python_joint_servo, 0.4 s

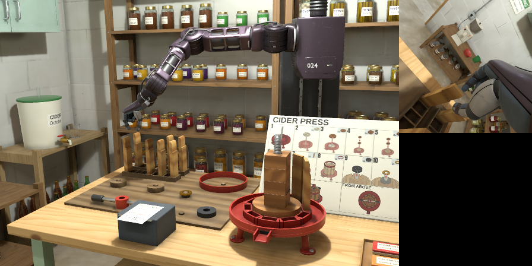R joints 75 100 -113 79 52 -67 100, 169 -695 202, -23 -4 -97, -24 -97 10, 14, tips 12 21 104, 13 58 106, 5 37 62, -8 34 55, -18 33 50. Torso joints 808. Base. Camera 1730 -333 526, -97 -7 -22, -7 100 -2
arm.servo_j([1.317, 1.748, -1.964, 1.374, 0.914, -1.176, 1.744])
arm.gripper.move(0.014)
arm.move_thumb(0.012, 0.021, 0.104)
arm.move_index(0.013, 0.058, 0.106)
arm.move_middle(0.005, 0.037, 0.062)
arm.move_ring(-0.008, 0.034, 0.055)
arm.move_little(-0.018, 0.033, 0.050)
torso.move(0.808)
base.move(0.000, 0.000, 0.000)

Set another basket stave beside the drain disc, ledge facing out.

arm.servo_j([1.233, 1.581, -2.085, 1.024, 1.132, -1.076, 1.650])
arm.move_thumb(0.013, 0.021, 0.104)
